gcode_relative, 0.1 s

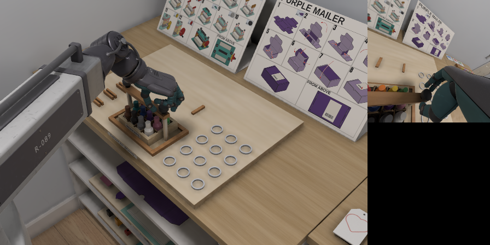R 531 373 146, 1 0 -100, 96 -27 1, 35, tips 15 22 121, 24 73 123, 6 72 122, -9 30 76, -18 31 67. Base. Camera 232 -449 868, 30 68 -67, 91 -42 -3

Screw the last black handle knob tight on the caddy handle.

G91 G1 X-0.2 Y-0.9 Z-0.5 A-0.3 B-0.3 C11.4 S34.6
M100 (little) -0.1 1.2 0.4
